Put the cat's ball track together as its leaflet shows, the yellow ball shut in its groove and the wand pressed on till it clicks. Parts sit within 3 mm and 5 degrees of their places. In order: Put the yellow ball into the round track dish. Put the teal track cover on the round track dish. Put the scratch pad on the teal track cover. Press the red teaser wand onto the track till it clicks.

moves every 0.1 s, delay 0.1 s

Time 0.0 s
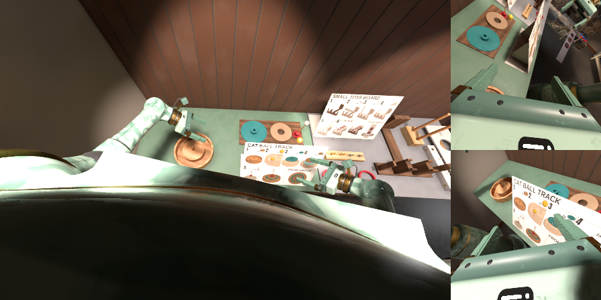C566 R582655295437557552567508573110e595598203 L478650338581557487506469405110e410598280

hold
B501500498
B502498491
B504496482
B507495473
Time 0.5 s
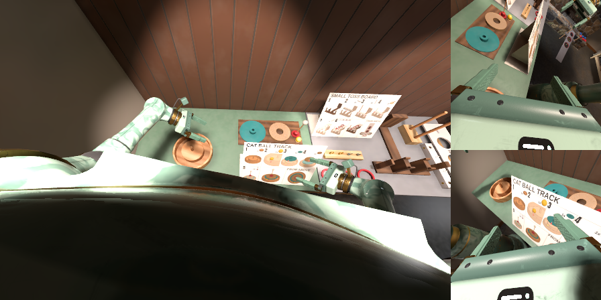C566 R583655295437557552567507573110e596598203 L478650338581557487506469405110e411598280

B509493465
B511490457
B513489449
B514488442
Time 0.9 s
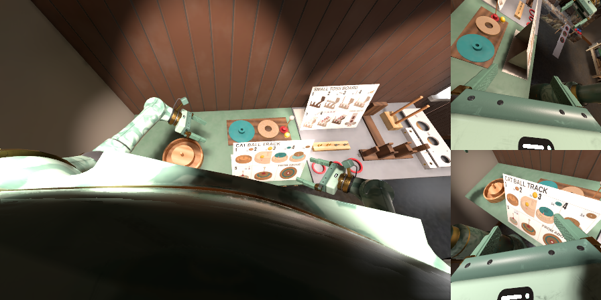C566 R583655295437557552567508573110e595598203 L478650338581557487506469405110e411598280

B516486435
B517485431
B518484426
B519483422
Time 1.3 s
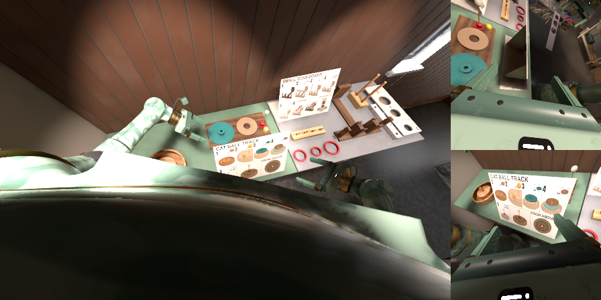C566 R583655295437557552567508573110e595598203 L478651338581557487506469405110e411598280

B520482420
B520482418
B520482418
B520482417
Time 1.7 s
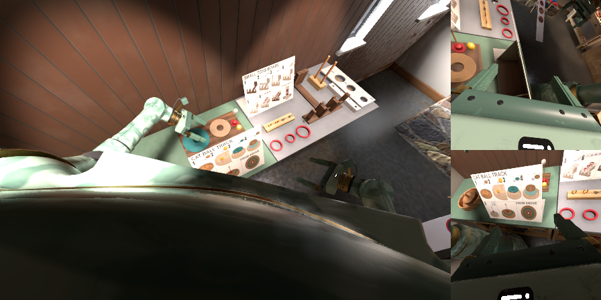C566 R583655295437557552567508574110e595598203 L478650338581557487506469405110e411598280

B519482420
B519482421
B519484426
B518485430
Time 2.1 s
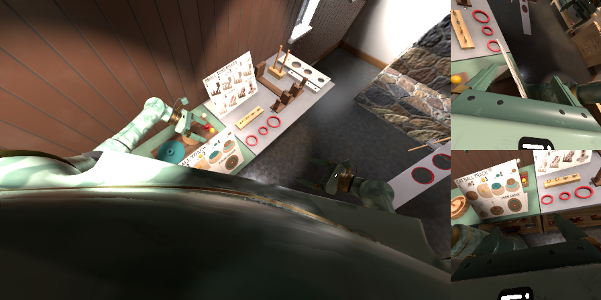C566 R582656295437557552567508574110e595598203 L478650338581557487506469405110e410598280

B516486433
B514488442
B513489448
B511490455
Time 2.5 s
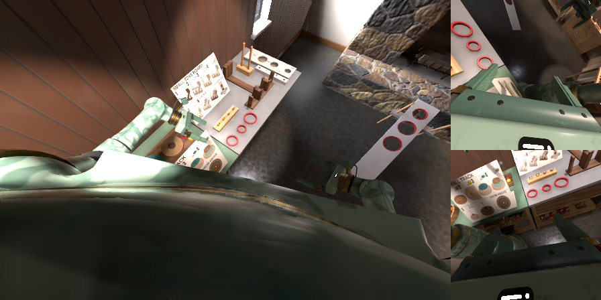C566 R582655295437557552567508574110e595598203 L478650338581557487506469405110e410598280

B509492463
B508494471
B505496481
B502498490
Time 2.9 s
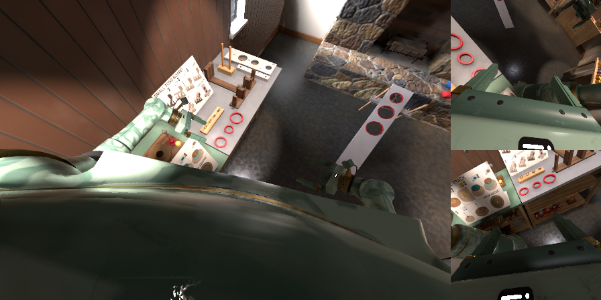C566 R582656295437557552567508574110e595598202 L478651338581557487506469405110e410598280

hold
hold
hold
hold
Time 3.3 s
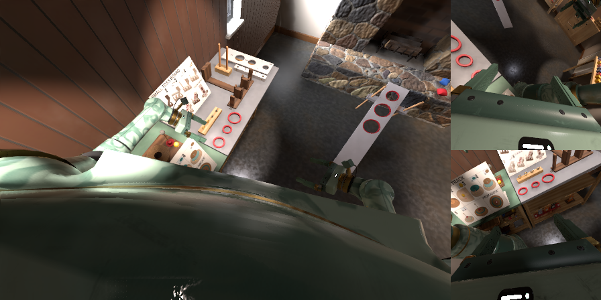C566 R583655295437557552567507574110e595598203 L478650339581557487506469405110e411598280

hold
R500499500 L500499500
hold
Re502503498 Le498503500
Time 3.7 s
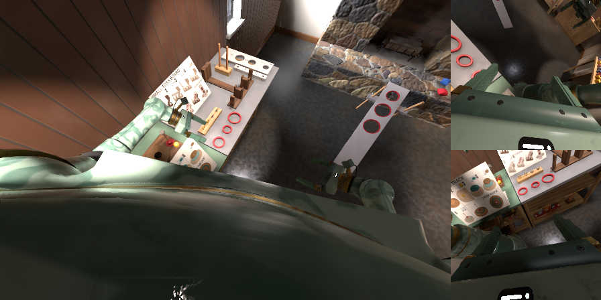C566 R582655295437557552567508573110e595598203 L478650339581557487506469405110e410598280

Re503505497 Le496506499
Re503506496 Le495507499
Re504506496 Le495507499
Re505508496 Le494509500
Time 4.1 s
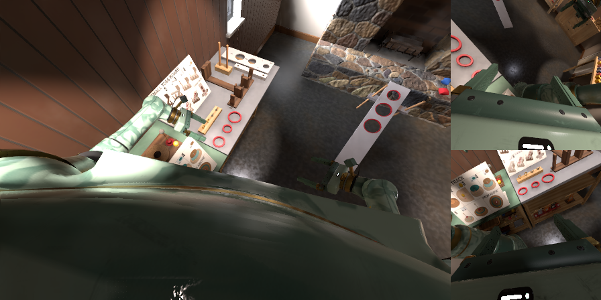C566 R583652295437558552567507573110e597596201 L478647338581557487507469405110e408597280

Re505509495 Le493511500
Re506510495 Le493512500
R499499500e507511495 Le492513500
Re507511495 Le492513501
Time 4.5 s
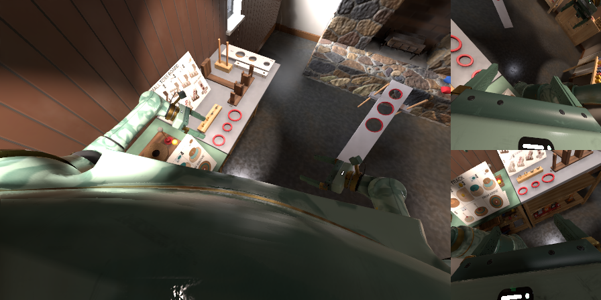C566 R582645295437558552568508573110e599594199 L478640338581557487507469405110e405596280

Re508512495 Le492514501
Re508513495 Le492515502
Re509513496 L500499499e491515502
Re509512496 Le491514503
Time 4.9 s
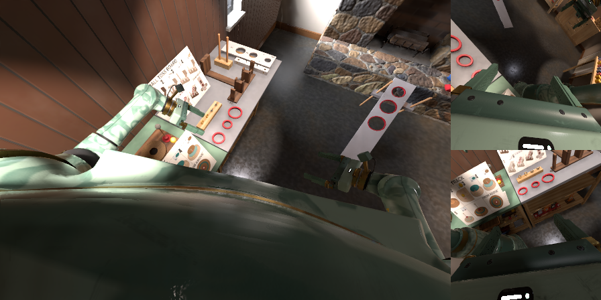C566 R582636295437558552568507573110e603591197 L477631338581557487507469405110e402593280

Re509512496 L501499500e492514503
R499499500e508512497 Le493514504
Re508512497 Le493514504
Re509512498 Le493514504
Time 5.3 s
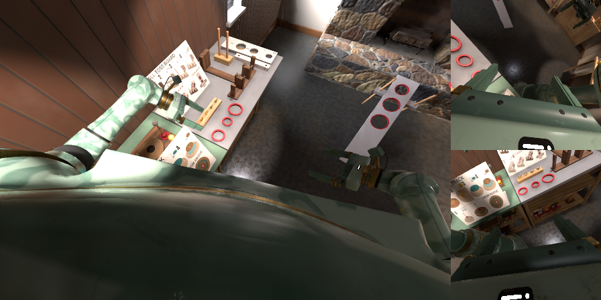C566 R582627295437558552568507573110e606587195 L478622338581557487507469405110e398590281

Re509512498 Le493514504
Re509512498 Le493513505
Re509511499 Le494513505
R499500500e508511499 Le494513505
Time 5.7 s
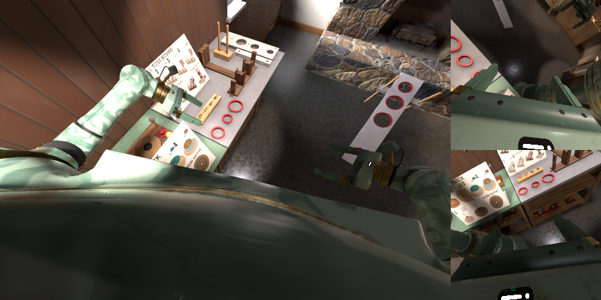C566 R582618294437558552568507573110e610582194 L477613337581557487507469405110e395587283

Re508511500 Le494513505
Re508511500 Le494513505
Re508511500 L500500500e495513506
Re507511500 Le495512506
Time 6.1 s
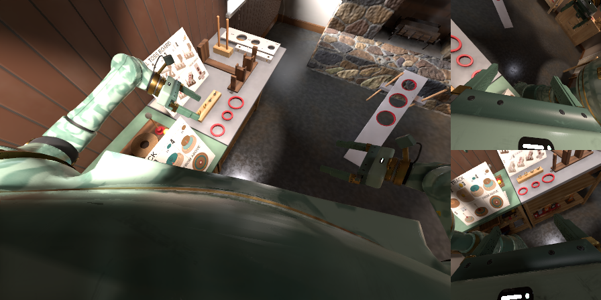C566 R582609294437558552568507573110e613578193 L477604337581557487507469405110e392583285

Re506509500 Le496510505
R499500500e505507501 Le497508504
Re503505501
Re502504500 L500501499e498505502
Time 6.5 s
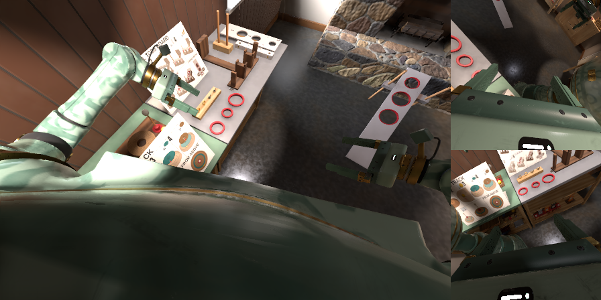C566 R582603293437558552568507573110e615575192 L477598336581557487506469405110e391581286

Le499504501
hold
hold
hold
hold
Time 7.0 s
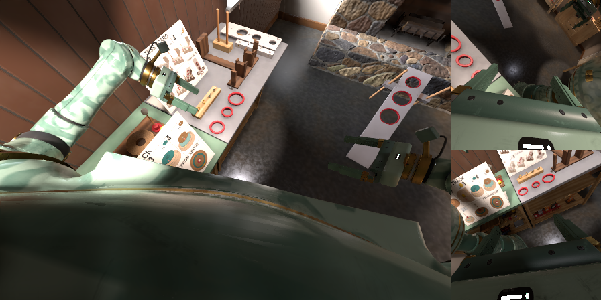C566 R582602293437558552568507573110e616575192 L477597336581557487506469405110e390581286

L493504503501502500500e495495502
L485507506502504500500e491490503
L479509509503509499500
L477510508505514498497
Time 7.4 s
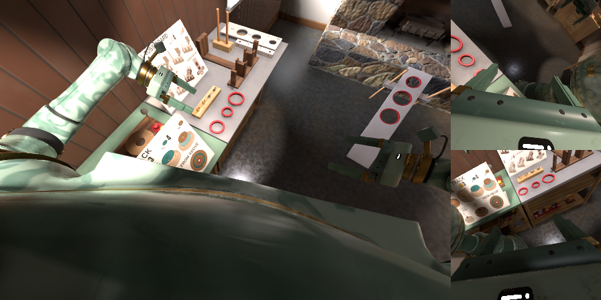C566 R582601293437558552568507573110e616574192 L472599338580557483500472404110e388577287

L478508507506517498500
L482506505506517498496
L485506505507517498500
L486506504507517499500
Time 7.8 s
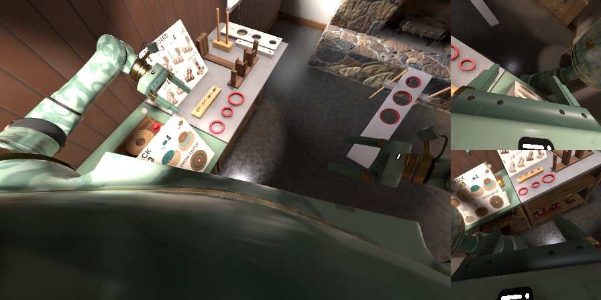C566 R582601293437558552568507573110e616574192 L463602341576556468474482405105e391576293

L486505503506517499500
L486504503506517499495
L487505504507518499500
L487505504507518498500
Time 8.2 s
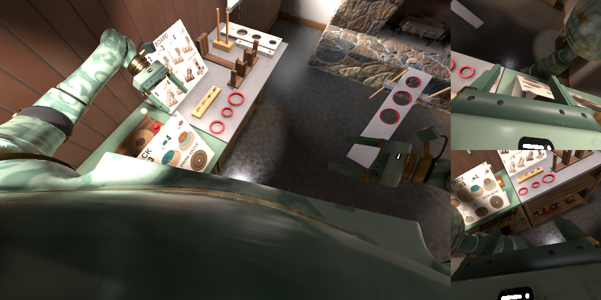C566 R582601293437558552568507573110e616574192 L458604343567559455450492414100e395573299

L486505504506517498500
L485505504506517499495
L486505504507518499500
L486506505507518499500
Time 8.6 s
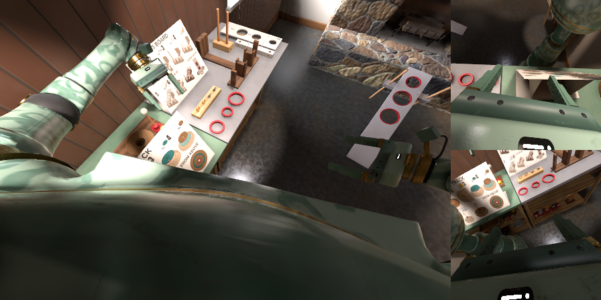C566 R582601293437558552568507573110e616574192 L451607345556562445429501430095e399570305

L486506505507517499500e508487514
L486506505506517498495e507485513
L485507504506517498500e507486513
L486508505507517499500e508488511
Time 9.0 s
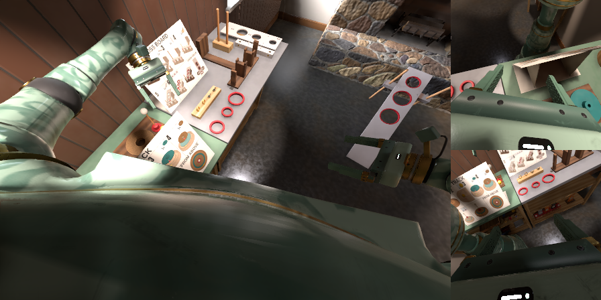C566 R582601293437558552568507573110e616575192 L445610347543566438413510451090e403564311

L487509505507517499500e509490510
L487510505507518499495e510492509
L488510504507517498500e508495508
L488511504507517498500e507495507
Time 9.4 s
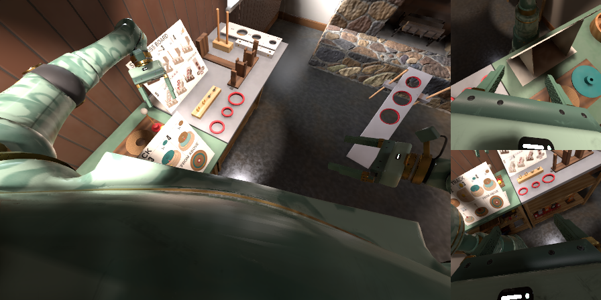C566 R582602293437558552568507573110e616575192 L439614349528571436404516476085e407561315

L488512504507517499500e507496507
L489512505507517499495
L490513505507518499500
L491514504506518498500
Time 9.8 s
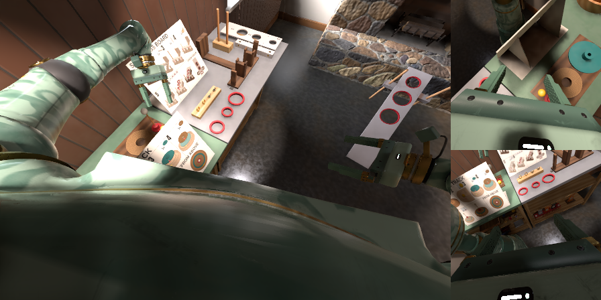C566 R582602293437558552568507573110e616575192 L435620351513577438402519504080e410561317

L491514503506517498500
L491514503507517499495
L492514504507518499500
L492515504507518498500
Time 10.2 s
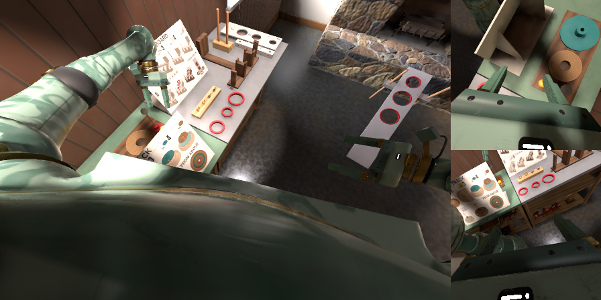C566 R582602293437558552568507573110e616575192 L431626353499582443407521531075e412565316

L492515503507517498500
L492515503507517498495
L493515504507517498500
L493516504507518499497
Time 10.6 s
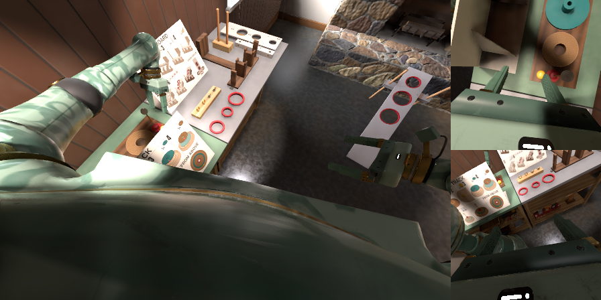C566 R582602293437558552568507573110e616575192 L428633355489588454419519556070e411570313

L494516503507518499500
L494516503507517498500
L493515503507517498500
L494516503507517498495
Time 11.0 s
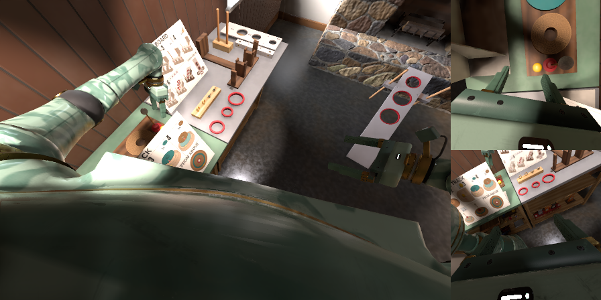C566 R582602293437558552568507573110e616575192 L425640356481592467437514577067e409575308

L495516503507517498500
L495517503506518498500
L494518503506518498500
L494521503507517498500
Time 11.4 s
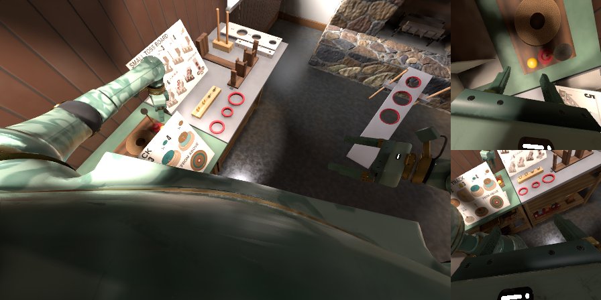C566 R582602293437558552568507573110e616575192 L423647358477595481460508591062e406578303

L493527502507516498500
L492532502506516499500
L493529501504511499500
L495523499503505499500
